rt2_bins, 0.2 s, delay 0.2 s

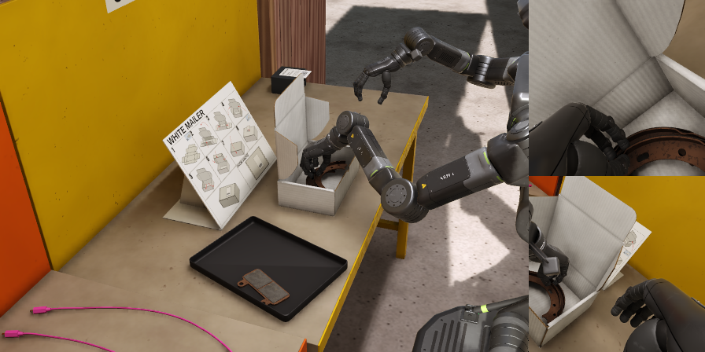R 498 -212 1012, 14 23 -96, 93 31 21, 48, tips 15 15 125, 21 78 126, 4 78 125, -13 79 122, -27 80 109. L 604 8 846, 5 1 -100, -100 3 -5, 1, tips 18 -42 122, 26 -59 125, 3 -57 124, -10 -43 56, -22 -41 51. Base. Camera 93 1512 1810, 35 -78 -52, -92 -39 -5

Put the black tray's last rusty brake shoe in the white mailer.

0 128 128 128 128 128 128 127 128 128 128 128 128 128 128 128 128 128 128 128 128 128 128 128 128 128 128 128 128 153 127 140 129 127 118 128 129 117 129 128 129 131 128 129 131 128 128 128
